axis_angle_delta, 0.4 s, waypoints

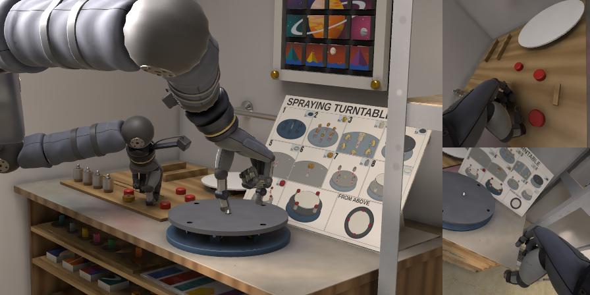R 452 -239 152, 0 0 -100, 99 17 0, 36, tips 15 12 124, 15 81 125, 6 44 74, -10 40 66, -21 39 59. L 494 299 5, 0 0 -100, -51 -86 0, 14, tips 17 -27 106, 17 -68 107, 6 -43 74, -10 -40 66, -22 -39 60. Base. Camera -93 -1274 461, 43 88 -18, 90 -44 1

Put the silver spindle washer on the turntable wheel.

right gripper: 3.6; thumb: -0.1 0.0 0.0; index: 0.0 0.0 0.0; middle: 0.0 0.0 0.0; ring: 0.0 0.0 0.0; little: 0.0 0.0 0.0
left position: 0.0 0.0 -0.2; gripper: 0.7; thumb: 0.0 -0.5 0.0; index: 0.0 0.5 0.0; middle: 0.0 0.0 -0.1; ring: 0.0 0.0 0.0; little: 0.0 0.0 -0.1
base: 0.0 0.0 0.0
